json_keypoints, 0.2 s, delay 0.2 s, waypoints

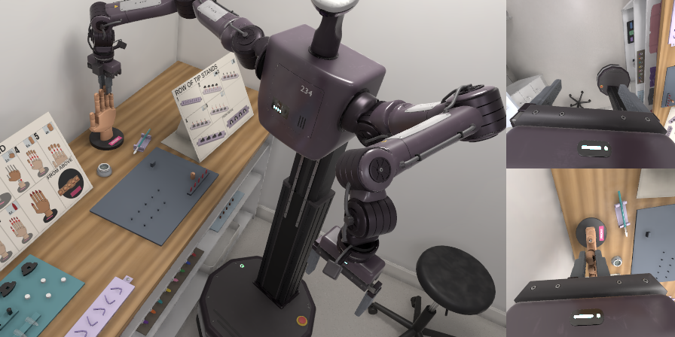R 258 -715 1071, 0 0 -100, -29 96 0, 17. L 472 410 1325, 0 0 -100, 0 -100 0, 110. Base. Camera 1032 569 2064, -60 -44 -66, -69 71 15
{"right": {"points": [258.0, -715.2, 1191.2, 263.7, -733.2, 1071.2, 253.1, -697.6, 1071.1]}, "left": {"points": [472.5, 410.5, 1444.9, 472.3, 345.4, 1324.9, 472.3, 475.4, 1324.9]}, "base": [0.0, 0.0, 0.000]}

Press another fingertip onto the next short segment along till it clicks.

{"right": {"points": [257.6, -715.2, 1188.3, 260.5, -724.9, 1068.3, 254.7, -705.6, 1068.3]}, "left": {"points": [472.2, 411.0, 1444.8, 472.2, 345.9, 1324.9, 472.2, 475.9, 1324.7]}, "base": [0.1, -0.2, 0.001]}
